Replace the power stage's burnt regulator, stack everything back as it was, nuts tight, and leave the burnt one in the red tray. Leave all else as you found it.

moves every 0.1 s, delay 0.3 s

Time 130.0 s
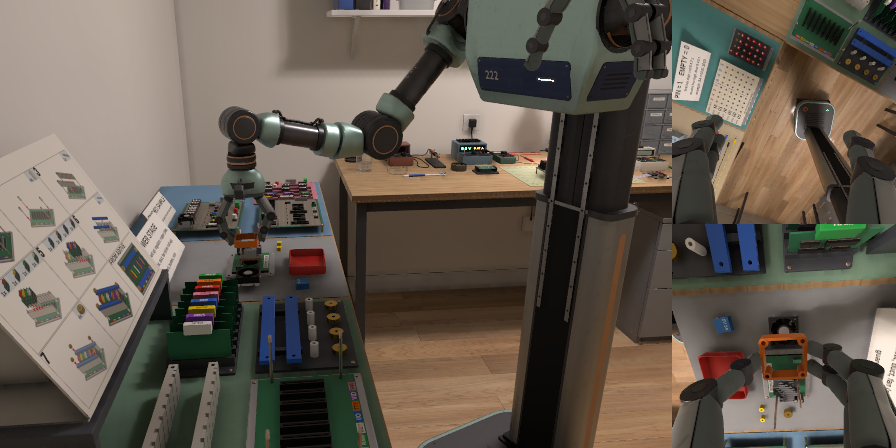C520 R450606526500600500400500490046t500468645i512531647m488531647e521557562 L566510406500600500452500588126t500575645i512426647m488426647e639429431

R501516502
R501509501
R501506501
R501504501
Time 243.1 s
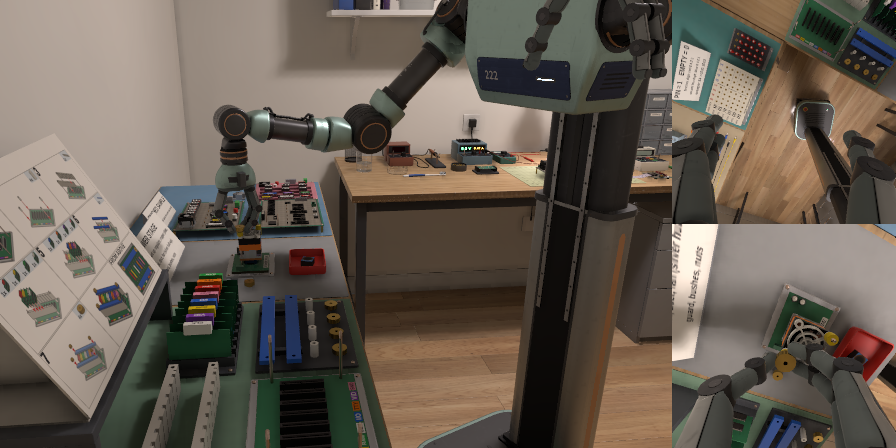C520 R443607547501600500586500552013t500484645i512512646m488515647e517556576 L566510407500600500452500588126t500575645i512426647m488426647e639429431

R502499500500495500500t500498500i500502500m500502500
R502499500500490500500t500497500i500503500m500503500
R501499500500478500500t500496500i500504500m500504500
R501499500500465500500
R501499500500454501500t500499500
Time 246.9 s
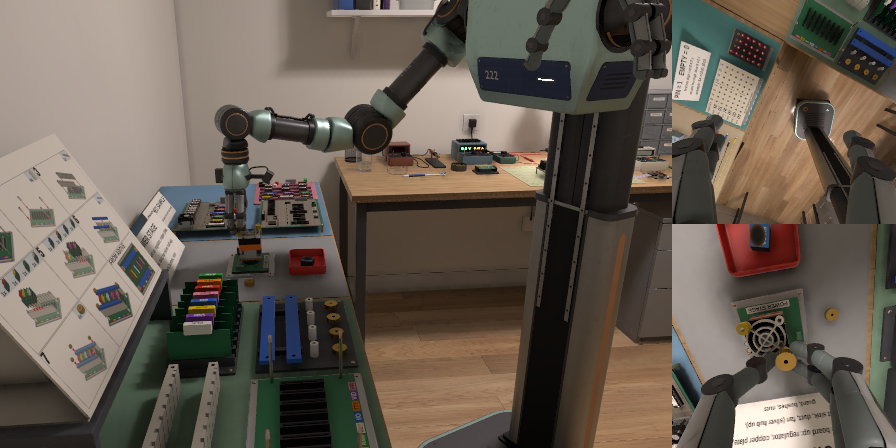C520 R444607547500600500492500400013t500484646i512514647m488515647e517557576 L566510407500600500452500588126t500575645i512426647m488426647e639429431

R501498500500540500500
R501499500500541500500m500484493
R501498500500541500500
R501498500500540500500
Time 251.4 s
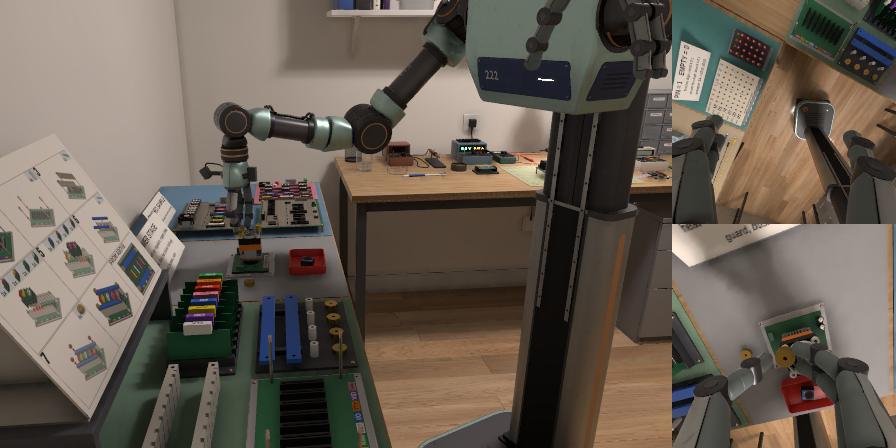C520 R444604546501600500515500599026t500477646i512519646m488522647e517556575 L566510407500600500452500588126t500575645i512426647m488426647e639429431

R511498475500452500500
R511500474500449500500i500499500
R511502475500449500500
R510506478500448500500
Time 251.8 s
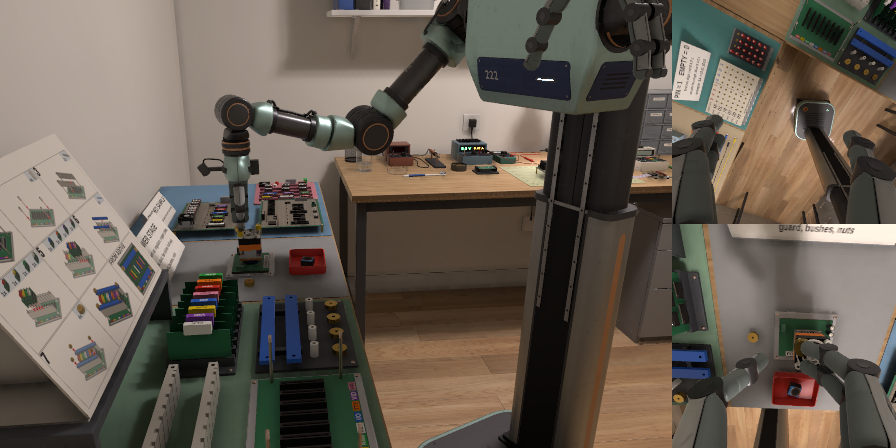C520 R446601540500600500472500596035t500474646i512526646m488525646e518556572 L566510407500600500452500588126t500575645i512426647m488426647e639429431

R509510482500448500500
R507514487499448500500
R505518490499448501500
R503522495500448501500
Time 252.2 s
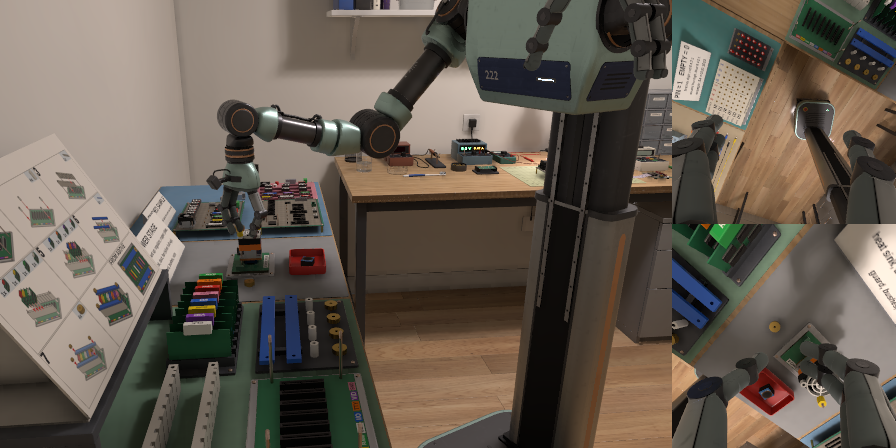C520 R449603529500600500415500552034t500474646i512526646m488525646e520557564 L566510407500600500452500588126t500575645i512426647m488426647e639429431

R502525497500448500500
R501527500500449500500
R500526501500453501500
R501523501500469501500
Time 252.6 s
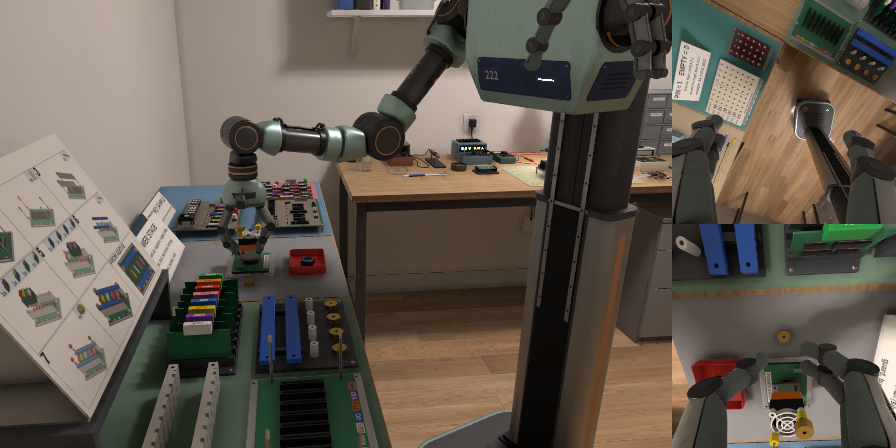C520 R451611525500600500402500480034t500474646i512525646m488525646e522558561 L566510407500600500452500588126t500575645i512426647m488426647e639429431

R501518501500487500500
R501509501
hold
hold
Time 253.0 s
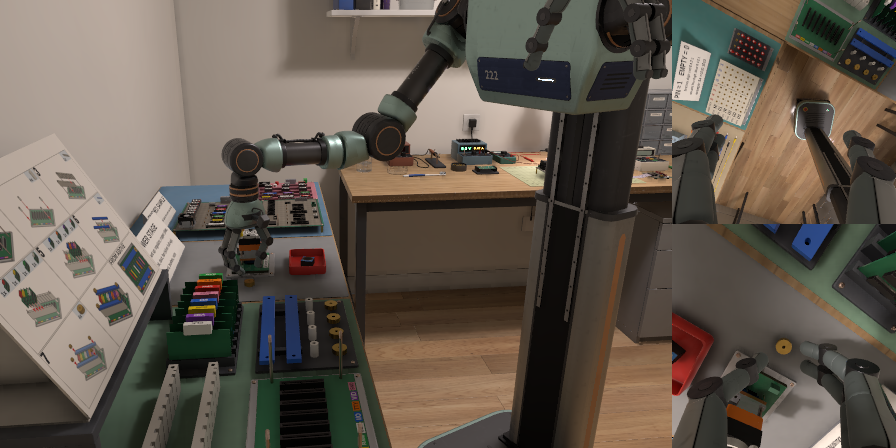C520 R451622525500600500427500432034t500474646i512525646m488525646e523558560 L566510407500600500452500588126t500575645i512426647m488426647e639429431

R501500501
hold
Rt500505500i500496500m500496500
R501501501
R501504502t500505500i500496500m500496500
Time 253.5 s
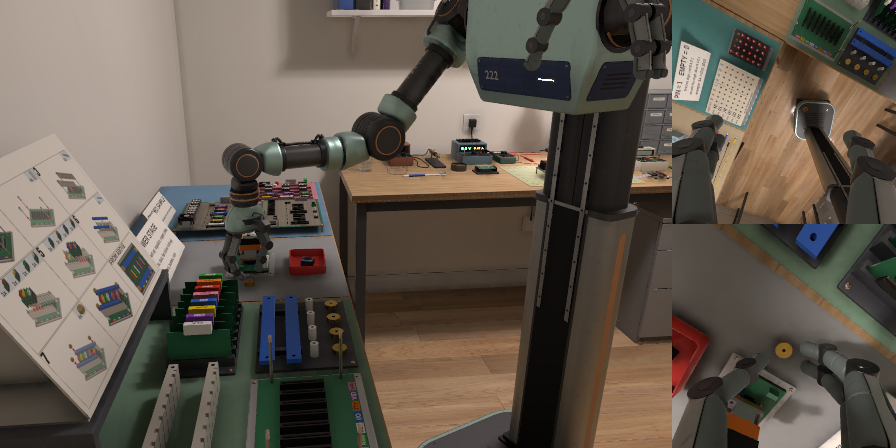C520 R451623525500600500427500432034t500474646i512525646m488525646e522558560 L566510407500600500452500588126t500575645i512426647m488426647e639429431

R502509502t500505500i500496500m500496500
R501512502t500505500i500496500m500496500
R501511501t500505500i500496500m500496500
R501508501t500505500i500496500m500496500
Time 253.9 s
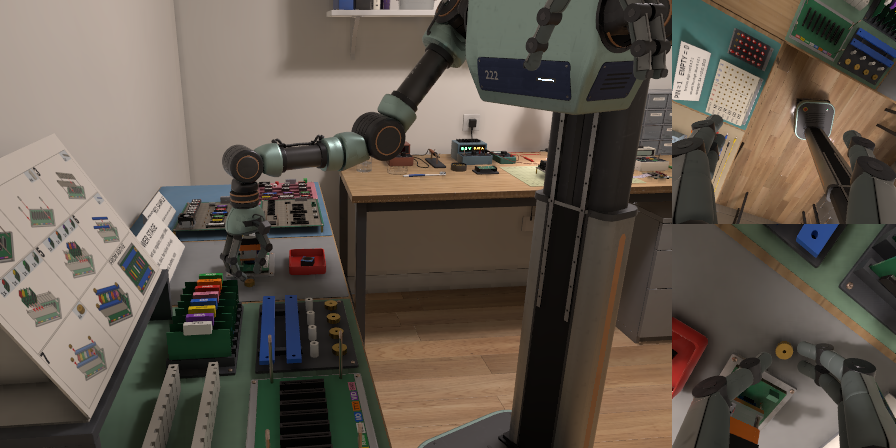C520 R451625525500600500427500432026t500479646i512522646m488522646e522558560 L566510407500600500452500588126t500575645i512426647m488426647e639429431

Rt500503500i500496500m500496500
Rt500499500i500496500m500496500
Rt500503499i500499500m500499500
R501500501t500508497i500497499m500497499
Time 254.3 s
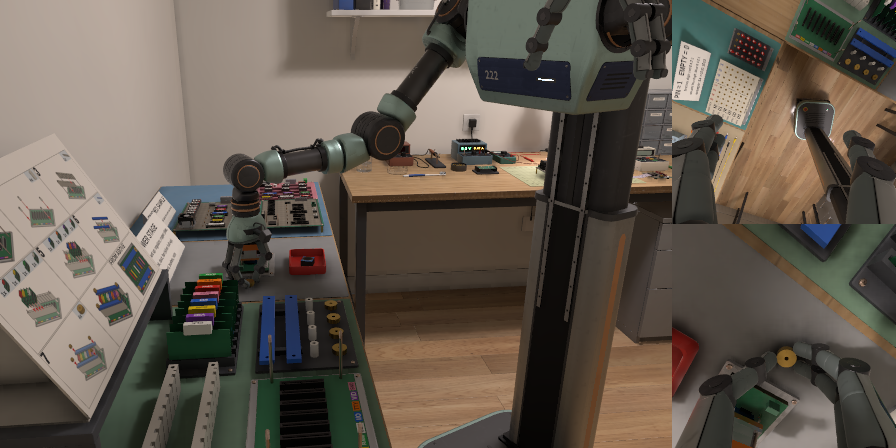C520 R451629526500600500427500432016t500484646i512518646m488518646e522557560 L566510407500600500452500588126t500575645i512426647m488426647e639429431

Rt500513495i500494498m500494498
Ri500493497m500493497
R500498501499498500500i500492497m500492497
R500494501499493500500
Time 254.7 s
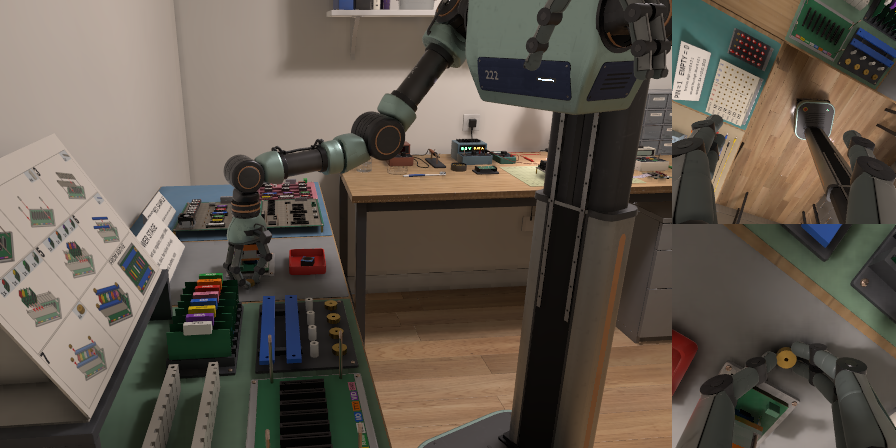C520 R451630526500600500427500432014t500485646i512516647m488516647e522558560 L566510407500600500452500588126t500575645i512426647m488426647e639429431

R501487501500485500500
R501475501500471501500
R501465501500459501500
R500459501500452500500
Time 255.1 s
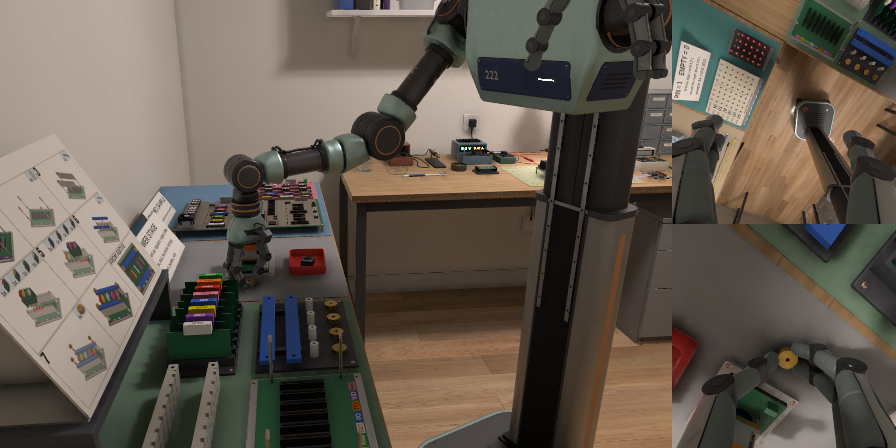C520 R451629526500600499430500429012t500487645i512516646m488516646e522558560 L566510407500600500452500588126t500575645i512426647m488426647e639429431

R500458502501449500500
R500461505500448500500
R501466509500447500500
R500474517500447500500
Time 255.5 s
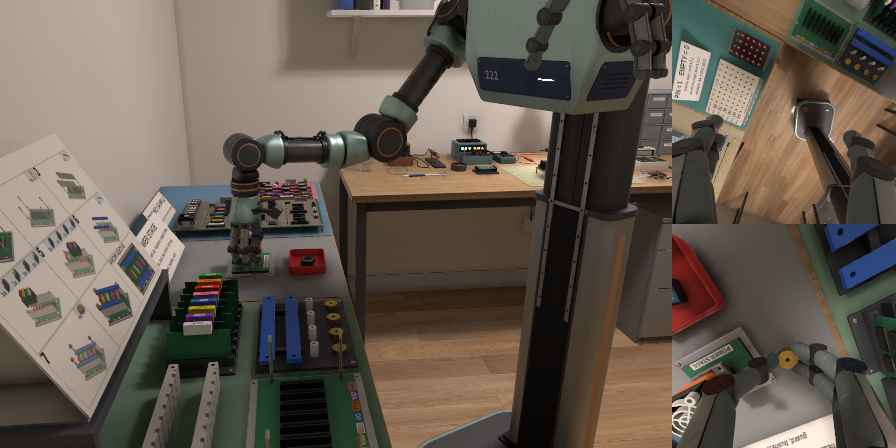C520 R451616526500600499476499403012t500487645i512516646m488516646e523559561 L566510407500600500452500588126t500575645i512426647m488426647e639429431

R500481524501447500500
R500490533501449500500
R500496539500448500500
R500500543500447500500
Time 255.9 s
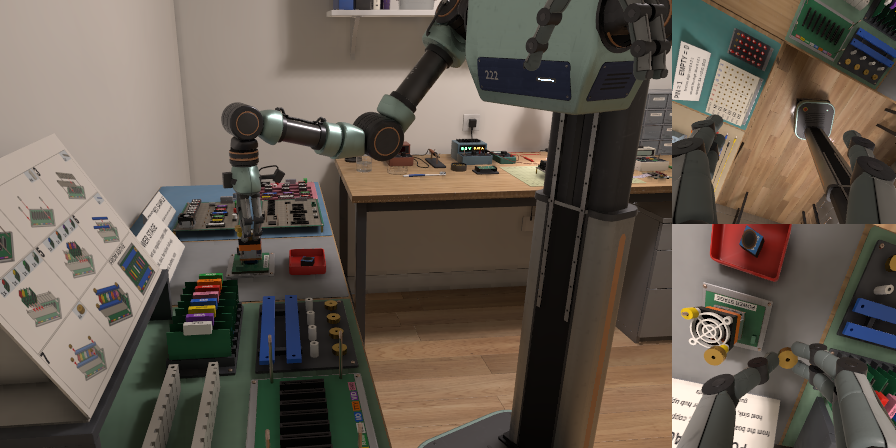C520 R451602529500600499549500413012t500487645i512516646m488516646e522559564 L566510406500600500452500588126t500575645i512426647m488426647e639429431

R500500542500448500500
R500500537500453500500
R500501532500460500500
R500506521500474500500
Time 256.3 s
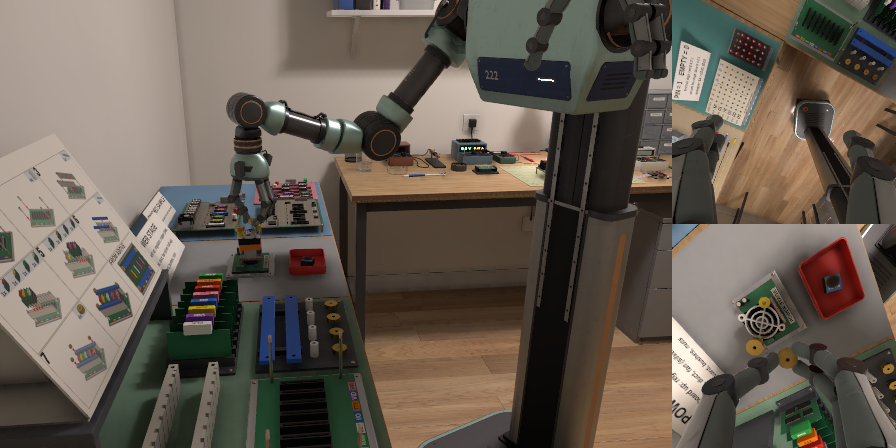C520 R452600544500600500595500470012t500487645i512516646m488516646e522560577 L566510407500600500452500588126t500575645i512426647m488426647e639429431

R500510510500488500500
R501509503
R501505501
R501503500
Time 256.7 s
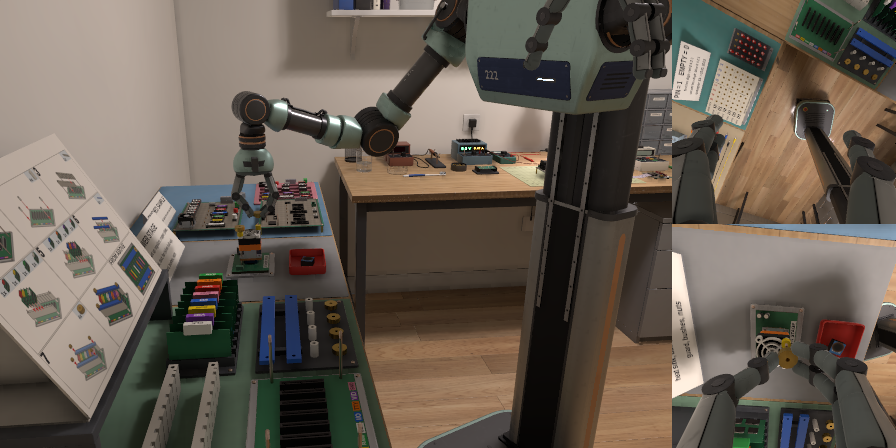C520 R452601557500600500597500525012t500487645i512516646m488516646e523560589 L566510407500600500452500588126t500575645i512426647m488426647e639429431

R501503500
hold
hold
hold
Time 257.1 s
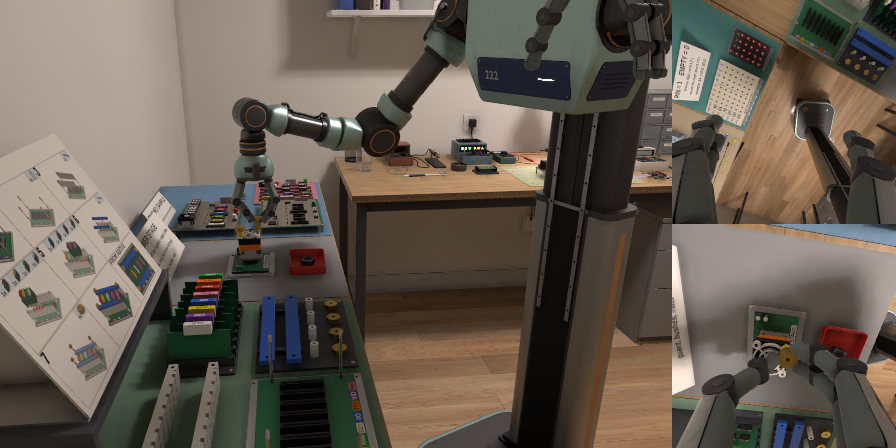C520 R452604558500600500596500528012t500487645i512516646m488516646e523561589 L566510407500600500452500588126t500575645i512426647m488426647e639429431

hold
R501499501500505500500
R501500501500514500500
R501500502500525500500
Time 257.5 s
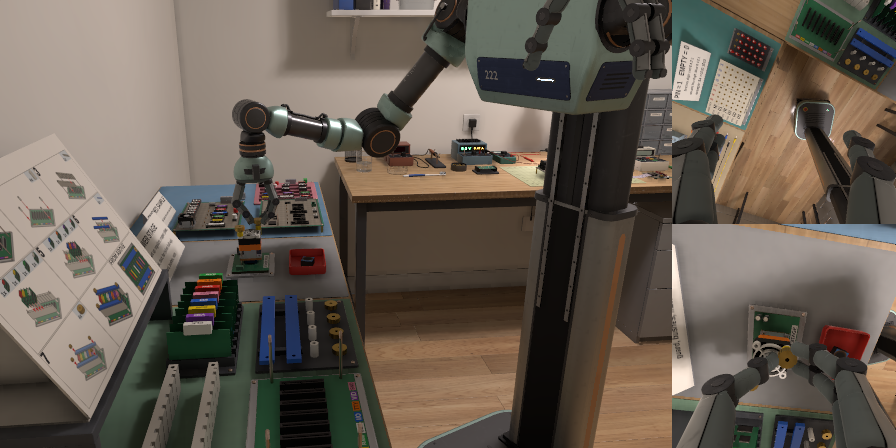C520 R452605558500600500596500528012t500486645i512515646m488516646e524561589 L566510407500600500452500588126t500575645i512426647m488426647e639429431

R501501502500534500500
R501501502500539500500
R502501502500541500500
R502500502500542500500
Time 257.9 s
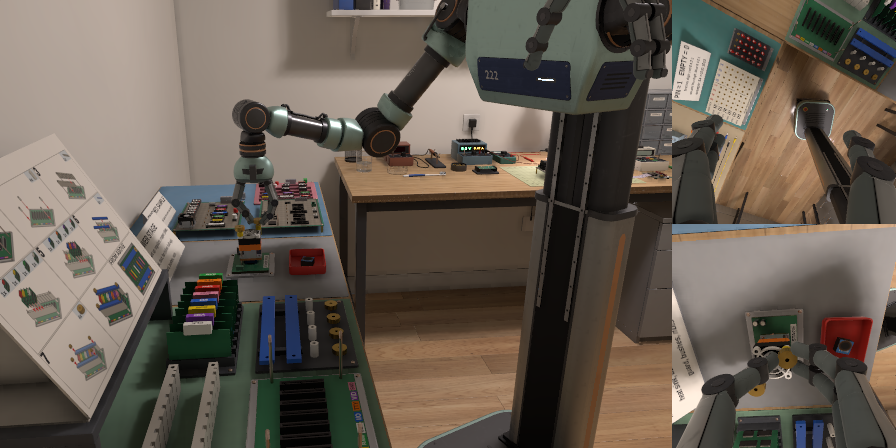C520 R452605558500600500600500503012t500486645i512515646m488516646e524561589 L566510407500600500452500588126t500575645i512426647m488426647e639429431

R502500502500541500500
R502501502500541500500
R502500502500541500500
R502500501500542500500
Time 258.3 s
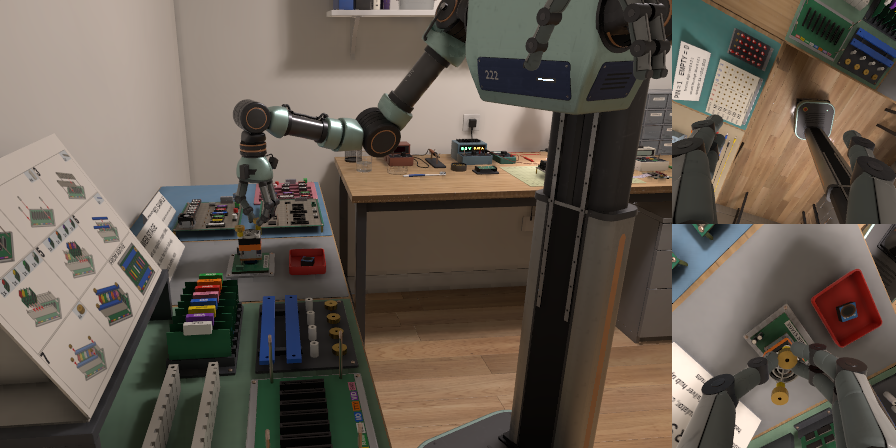C520 R452605558500600500585500447012t500486645i512515646m488515646e524561590 L566510407500600500452500588126t500575645i512426647m488426647e639429431

R502501501500541500500
R502500501499541500500
R502500501499542500500
R502500501500542499500
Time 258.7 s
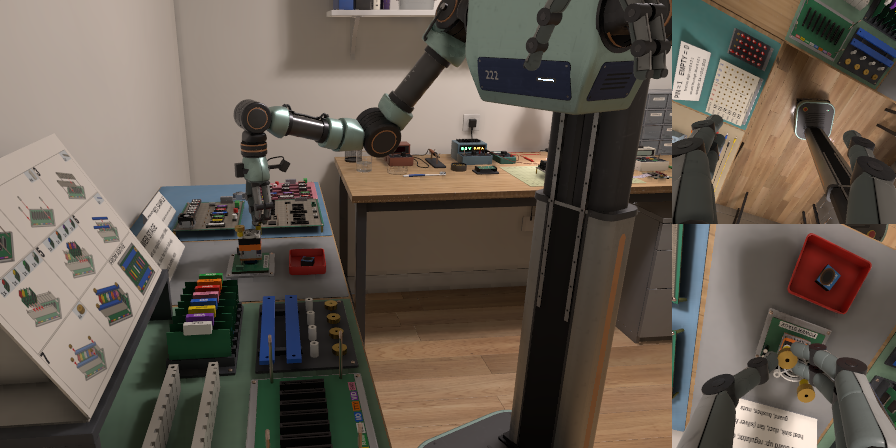C520 R452605559500600500541500409012t500486645i512515646m488516646e524561590 L566510407500600500452500588126t500575645i512426647m488426647e639429431

R502500501500541499500
R502500500500542500500
R502500500500541500500
R502500500500541500500
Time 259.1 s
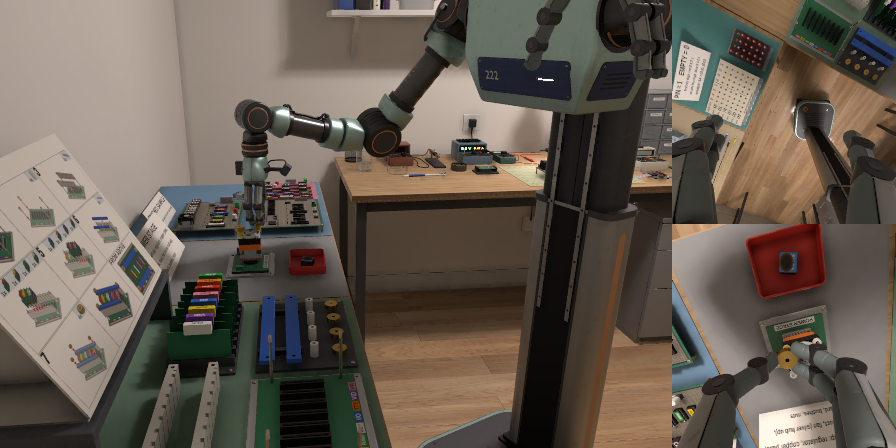C520 R453605559500600500483500402012t500486645i512515646m488516646e524561590 L566510407500600500452500588126t500575645i512426647m488426647e639429431

R501501500500542500500
R501501500500542500500
R501500500500541500500
R501500500500541500500
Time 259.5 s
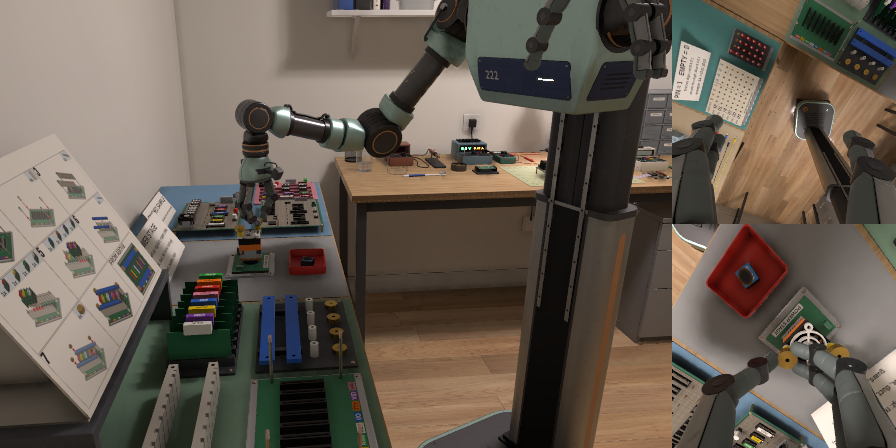C520 R453605558500600500430500428012t500486645i512515646m488516646e525561590 L566510407500600500452500588126t500575645i512426647m488426647e639429431

R501500500500542500500
R501500500500541500500
R501501500499541500500
R500500500499541500500
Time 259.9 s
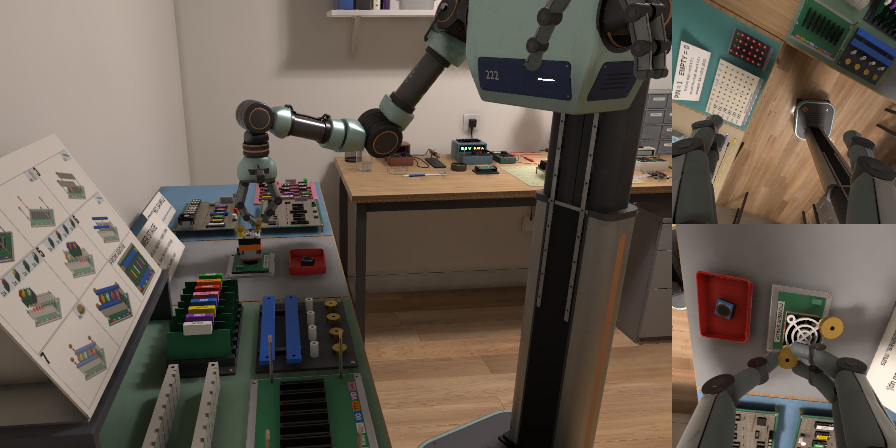C520 R453605558500600500402500480012t500486645i512515646m488515646e525562590 L566510407500600500452500588126t500575645i512426647m488426647e639429431

R500500500500542500500
R500500500500542499500
R500500500500541499500
R500500501500541500500
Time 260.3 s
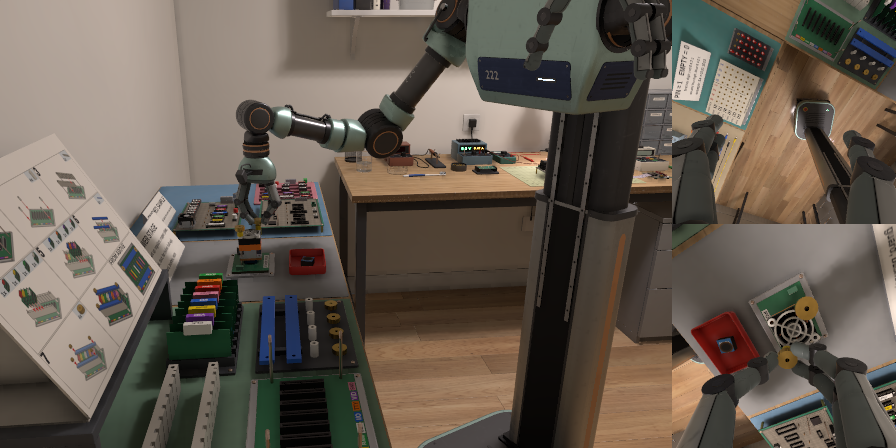C520 R453605557500600500407500538012t500486645i512515646m488515646e525562590 L566510407500600500452500588126t500575645i512426647m488426647e639429431

R500500501500542500500
R500500501500542500500
R500500501500541500500
R500500501500541500500
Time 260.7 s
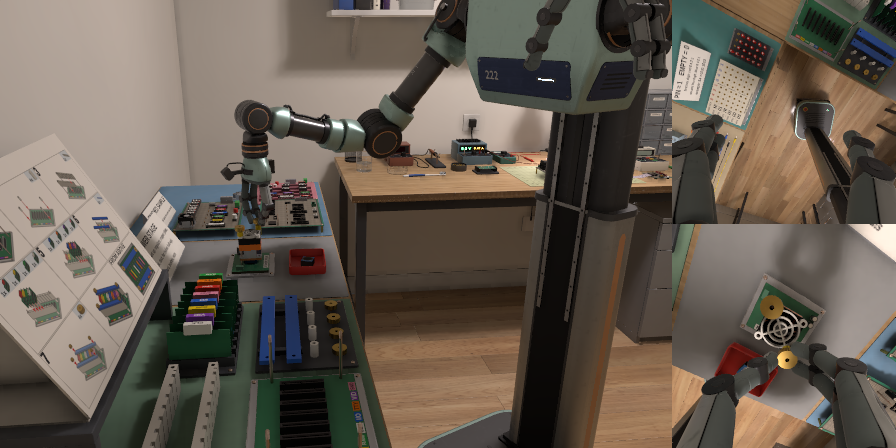C520 R453605557500600500445500583012t500486645i512515646m488515646e525562589 L566510407500600500452500588126t500575645i512426647m488426647e639429431

R500500501500542500500
R500500501500541500500
R500500502499542500500
R500500502499542500500
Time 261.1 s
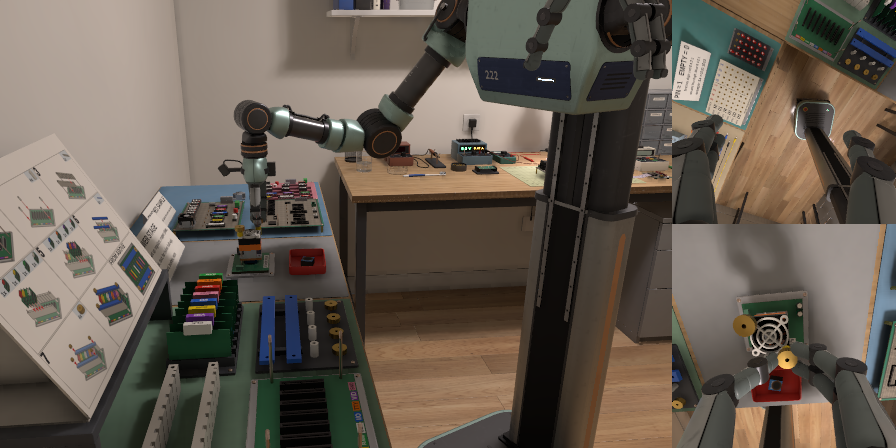C520 R452605557500600500500500600012t500486645i512515646m488515646e524561589 L566510407500600500452500588126t500575645i512426647m488426647e639429431

R500500502500541500500
R500500502500536500500
R500500502500529500500
R501500501500519500500
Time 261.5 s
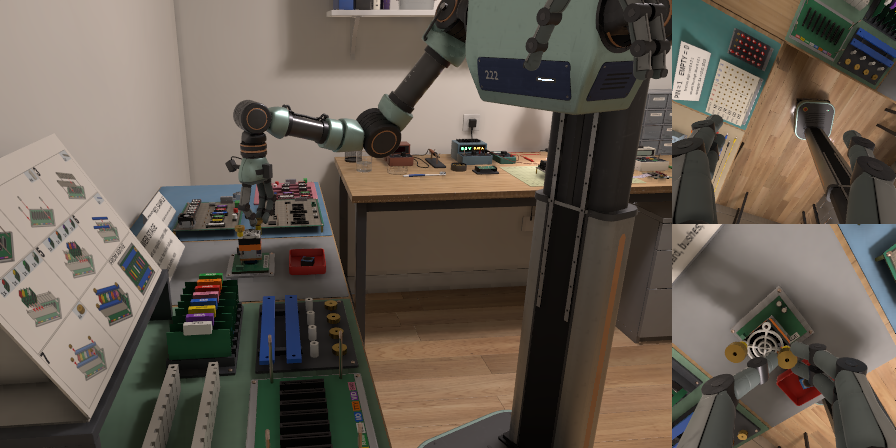C520 R452605557500600500557500582012t500486645i512515646m488515646e524561589 L566510407500600500452500588126t500575645i512426647m488426647e639429431

R501500501
hold
hold
Rt500507498i500496499m500495499
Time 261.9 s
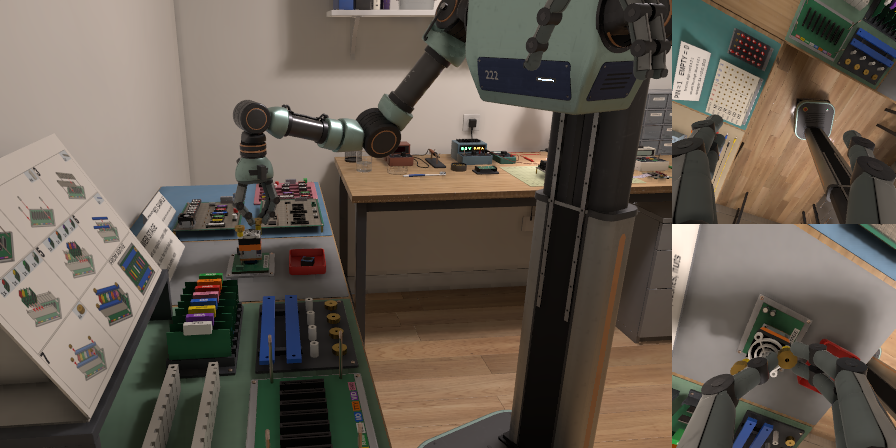C520 R452605557500600500582500557012t500486645i512515646m488515646e524561589 L566510407500600500452500588126t500575645i512426647m488426647e639429431

R502500502500498500500t500502500i500499500m500499500
Rt500499500i500501500m500501500
R502501502500495500500t500498500i500503500m500503500
R502501501500482500500t500497499i500504500m500504500
R501500501500468500500t500497499i500505500m500505500
R501499500500455500500i500502500m500502500
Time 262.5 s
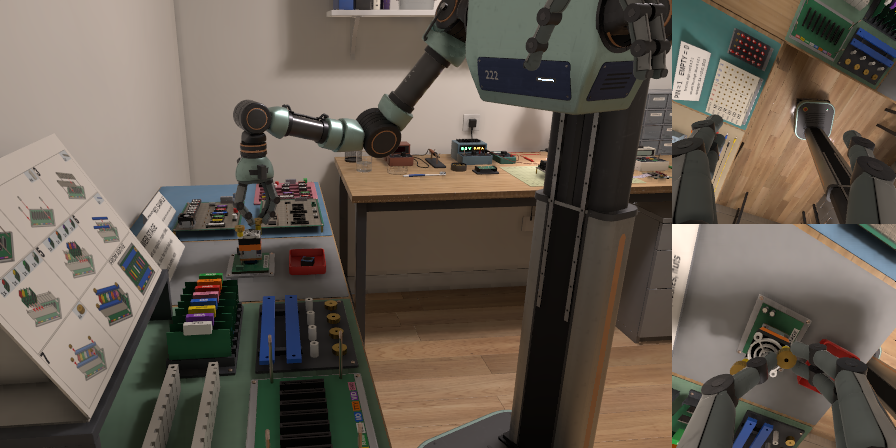C520 R452605557500600500582500557014t500484646i512515646m488516646e524561589 L566510407500600500452500588126t500575645i512426647m488426647e639429431

R501498500500446500500
R502498500500441500500t500498500
R502499500500441500500t500498500
R502499500499441501500t500498500i500501500m500501500
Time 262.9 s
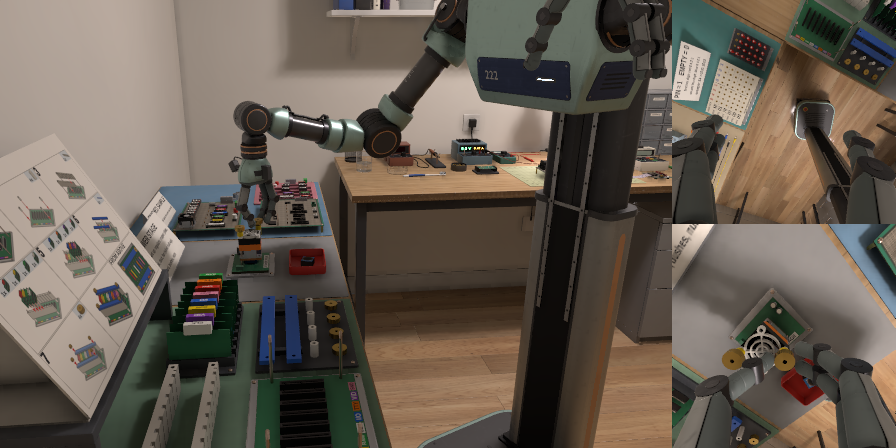C520 R452606558500600500552500585022t500481645i512520646m488520646e524561589 L566510407500600500452500588126t500575645i512426647m488426647e639429431

R502499501499440501500
R502499502500440500500
R501499502501441500500
R501499501500441500500
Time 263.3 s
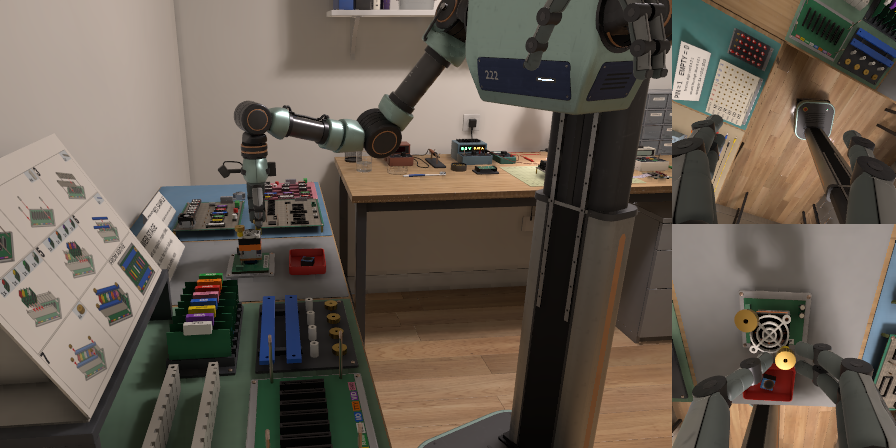C520 R453606557500600500471500596024t500479645i512520646m488520646e524561589 L566510407500600500452500588126t500575645i512426647m488426647e639429431

R501500501500441500500
R501500502500440501500
R501499502500441501500
R501499502500442500500
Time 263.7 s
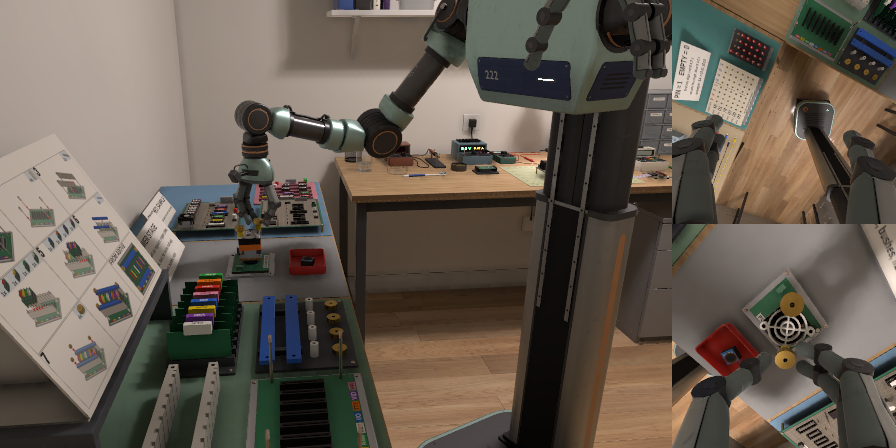C520 R453606558500600500409500541025t500478645i512521646m488521646e525561589 L566510407500600500452500588126t500575645i512426647m488426647e639429431

R500499501500441500500
R500499501500441500500
R500499501500440500500
R500499501500441500500
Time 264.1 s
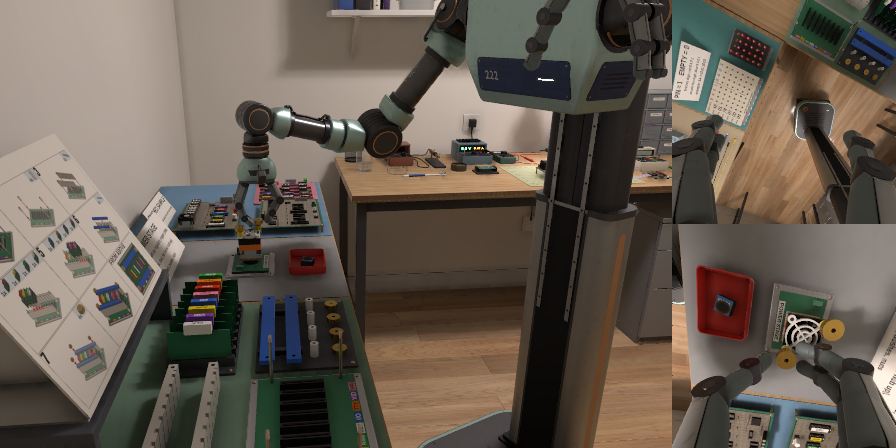C520 R453606558500600500409500458025t500478645i512521646m488521646e525562590 L566510407500600500452500588126t500575645i512426647m488426647e639429431

R500499501500441501500
R500499501500439501500
R500500500500441500500
R499499500500442500500
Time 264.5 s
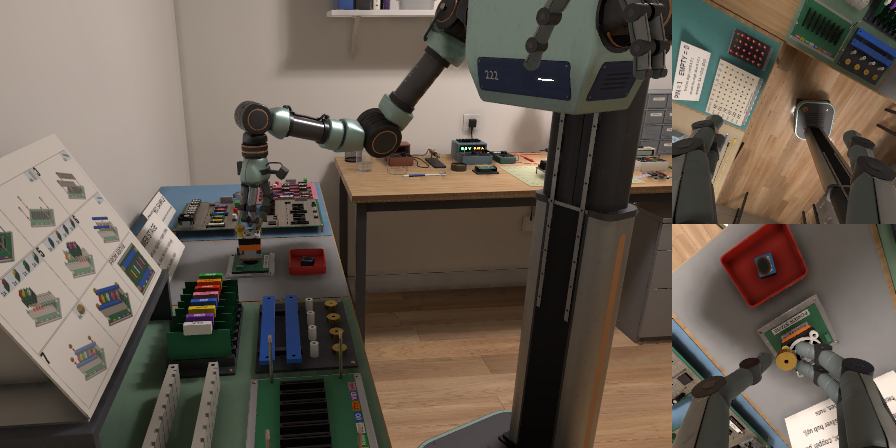C520 R453606558500600500471500404025t500478645i512521646m488521646e524561590 L566510407500600500452500588126t500575645i512426647m488426647e639429431

R500499500500441501500
R500499500500441501500
R501500500500440500500
R501499499500442500500
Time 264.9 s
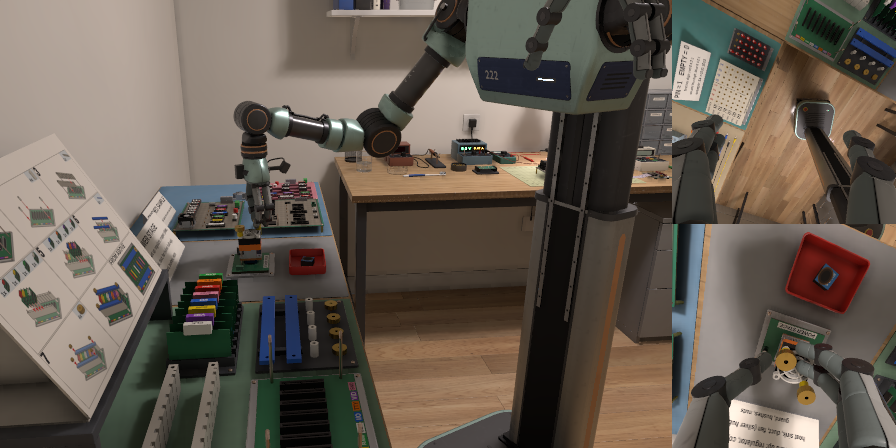C520 R452606558500600500554499416025t500478645i512521646m488521646e524561590 L566510407500600500452500588126t500575645i512426647m488426647e639429431

R501499499500448501500
R500499500500456501500
R501499500500472500500
hold
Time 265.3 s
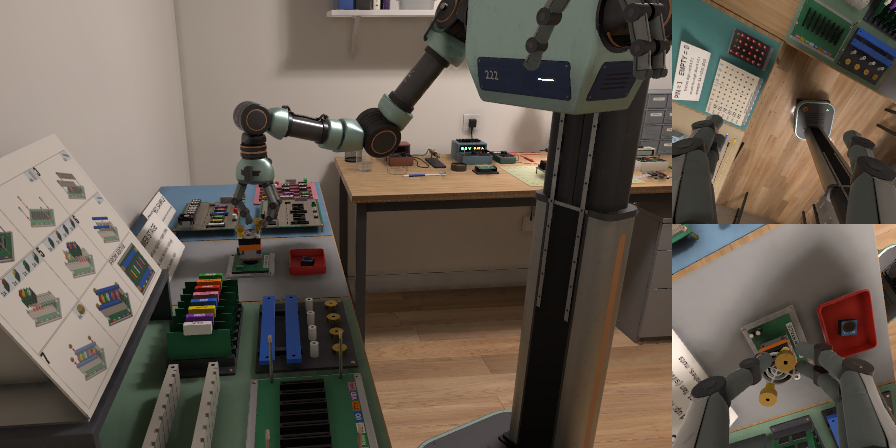C520 R452606558500600500599499485025t500478645i512521646m488521646e524561589 L566510407500600500452500588126t500575645i512426647m488426647e639429431

hold
hold
Rt500504500i500496500m500496500
R500500501500501500500
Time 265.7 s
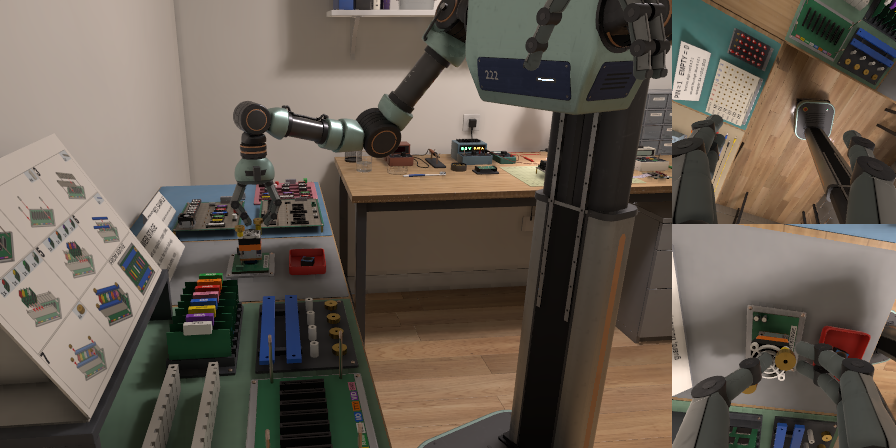C520 R452606558500600500596500528025t500478645i512521646m488521646e524561589 L566510407500600500452500588126t500575645i512426647m488426647e639429431

R500500501500502500500t500504500
R501499501500505500500t500504500i500496500m500496500
R501499501500517500500t500504500m500496500
R501499501500532500500t500504500i500496500m500496500
R501499501500545500500t500501500i500501500m500501500
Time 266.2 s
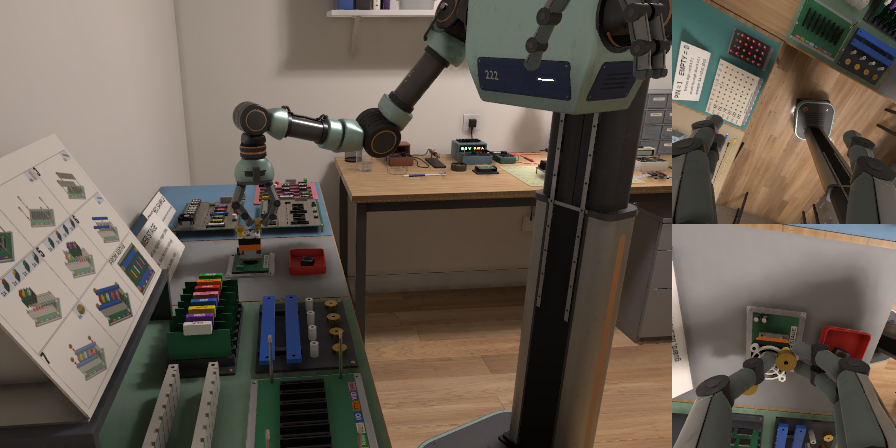C520 R452606558500600500597500526018t500482645i512517646m488517646e524561589 L566510407500600500452500588126t500575645i512426647m488426647e639429431

R501499502500554500500t500504498i500498499m500497499
R501499502500558500500t500508496i500495498m500494497
R502499501500560500500t500511496i500492498m500492497
R502499501500560500500t500509496m500492497
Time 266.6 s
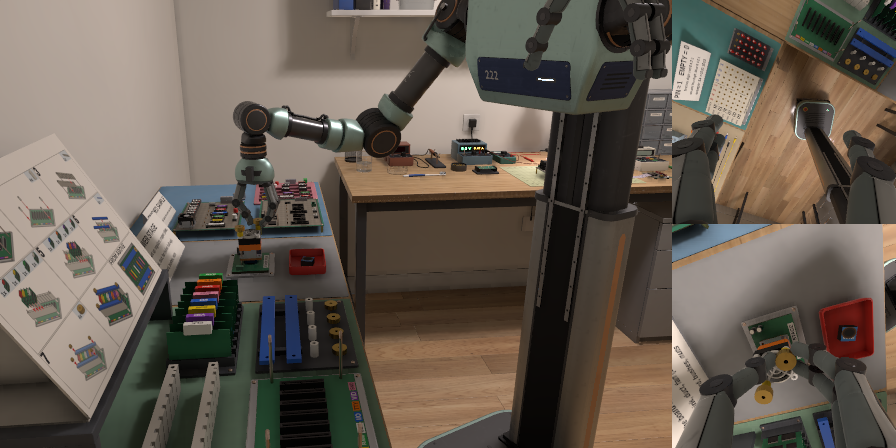C520 R452606558500600500597500476015t500484646i512516646m488516647e524561589 L566510407500600500452500588126t500575645i512426647m488426647e639429431

R502499501500559500500i500493498
R502499501500560500500
R502499501499559500500t500509497
R502499500499559500500
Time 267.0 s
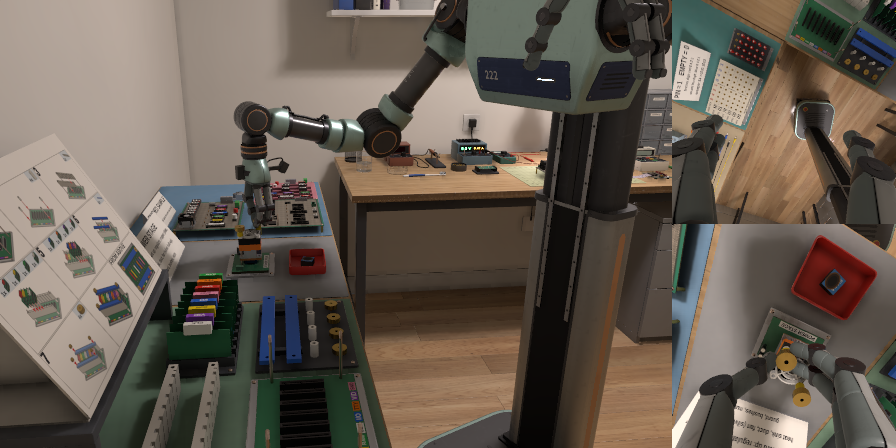C520 R452606558500600500546500411013t500485645i512515646m488515646e524561590 L566510407500600500452500588126t500575645i512426647m488426647e639429431

R501499500500559500500
R501499500500559499500
R501499500500560500500
R501499500500560500500
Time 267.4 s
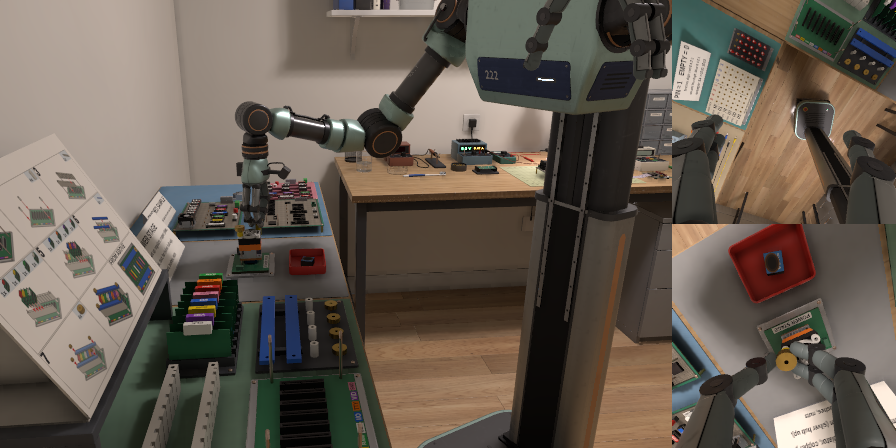C520 R453606558500600500464500407013t500485645i512514646m488515646e525561590 L566510407500600500452500588126t500575645i512426647m488426647e639429431

R501499500500560500500
R501499500499560500500
R500499500500559500500
R500499500500559500500
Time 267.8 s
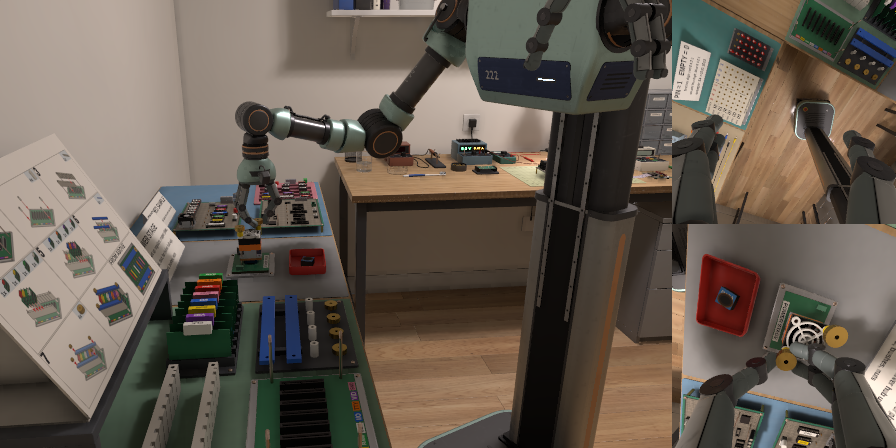C520 R453606558500600500406500467013t500485645i512514646m488515646e525562590 L566510407500600500452500588126t500575645i512426647m488426647e639429431

R500499500500559500500
R500499500500559500500
R500499500500559500500
R500499501499560500500
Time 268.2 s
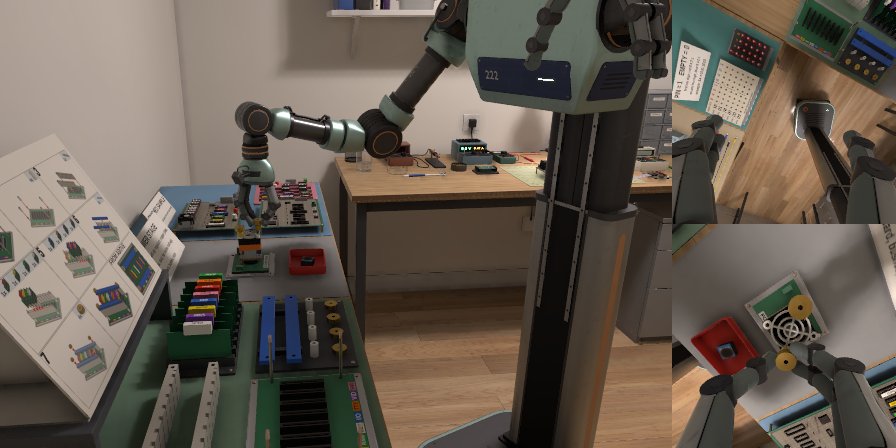C520 R453606558500600500413500549013t500485645i512514646m488515646e525562589 L566510407500600500452500588126t500575645i512426647m488426647e639429431

R500499501499560500500
R500499501500560500500
R500499501500560499500
R500499501500559499500
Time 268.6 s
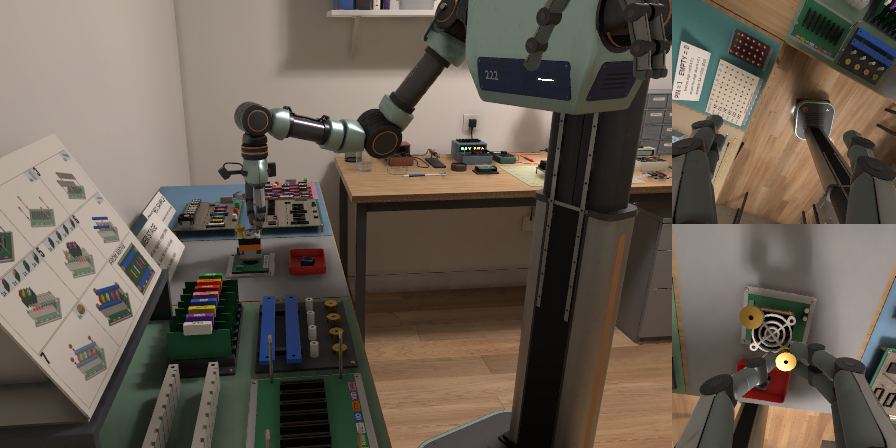C520 R453606557500600499479500598013t500485645i512514646m488515646e525562589 L566510407500600500452500588126t500575645i512426647m488426647e639429431

R500499501500553500500
R500499501500545500500
R501499501500527500500
R501499501500512500500
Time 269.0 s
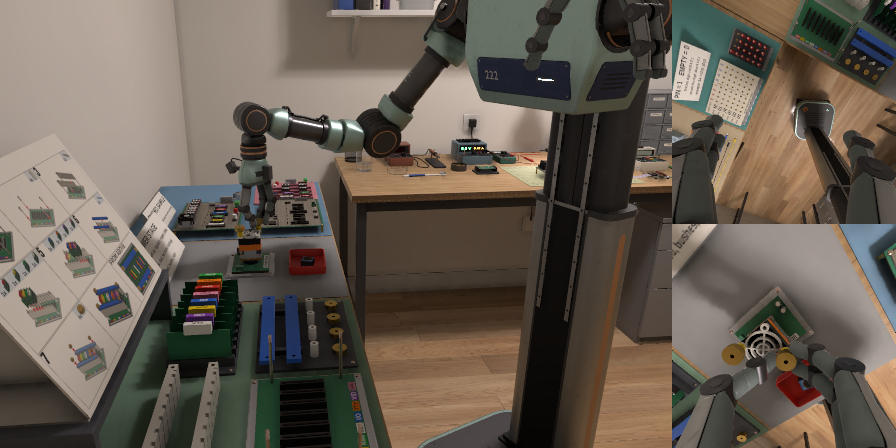C520 R452606557500600500560500580013t500485645i512514646m488515646e524561589 L566510407500600500452500588126t500575645i512426647m488426647e639429431

hold
hold
Rt500508497m500495499
R501499501500498500500t500504499i500498499m500498500
